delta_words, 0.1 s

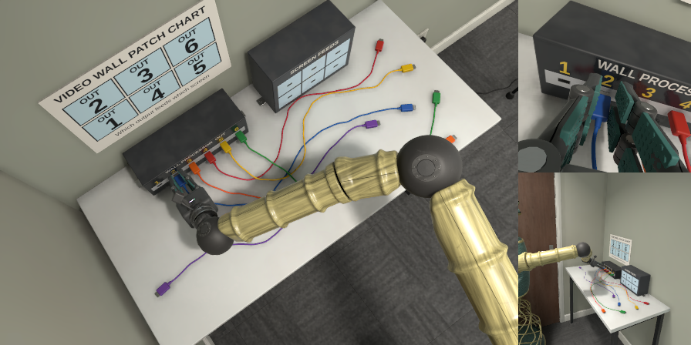R -296 1117 356, -51 48 72, 81 -1 58, 19. Base. Camera 1185, -7 94 32, 100 8 0

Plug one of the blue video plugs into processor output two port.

R left 4 away 5 tipaway 0 close 19 B500500500
